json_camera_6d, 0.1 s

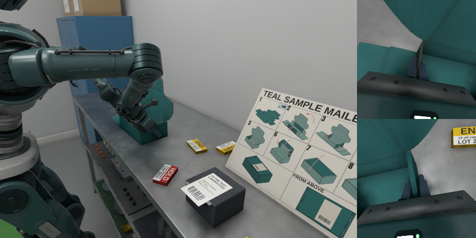R -94 64 980, 49 58 65, 59 32 -74, 15. L -203 -4 1145, 54 53 65, 59 31 -74, 3. Base. Camera 474, -1 -92 -40
{"right": {"position": [-0.094, 0.064, 0.980], "rotation": [0.636, -0.749, 0.188, 0.595, 0.319, -0.738], "gripper": 0.015}, "left": {"position": [-0.203, -0.004, 1.145], "rotation": [0.594, -0.791, 0.146, 0.593, 0.308, -0.744], "gripper": 0.003}, "base": [0.000, 0.000, 0.000]}

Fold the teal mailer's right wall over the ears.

{"right": {"position": [-0.093, 0.083, 0.988], "rotation": [0.632, -0.753, 0.185, 0.595, 0.318, -0.738], "gripper": 0.024}, "left": {"position": [-0.203, 0.011, 1.149], "rotation": [0.592, -0.796, 0.128, 0.579, 0.309, -0.754], "gripper": 0.005}, "base": [0.000, 0.000, 0.000]}
